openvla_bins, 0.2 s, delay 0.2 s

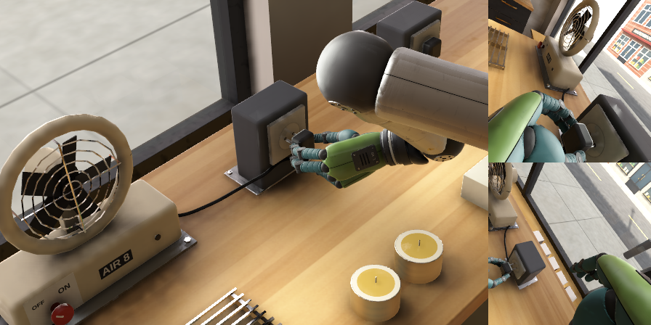R 216 -307 1146, 8 77 63, -95 -12 27, 96, tips 15 -12 123, 21 106 124, 4 106 125, -13 107 122, -28 104 102. L 106 -27 1255, -57 -14 81, 75 -49 45, 31, tips 16 -23 124, 23 -69 125, 6 -69 125, -10 -43 56, -22 -42 51. Camera 1771, -8 -77 -63

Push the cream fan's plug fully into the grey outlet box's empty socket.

128 128 128 128 128 128 255 128 128 128 128 128 128 128 128 128 128 128 128 128 128 128 125 126 130 128 128 128 42 128 128 128 128 128 128 128 128 128 128 128 128 128 128 128
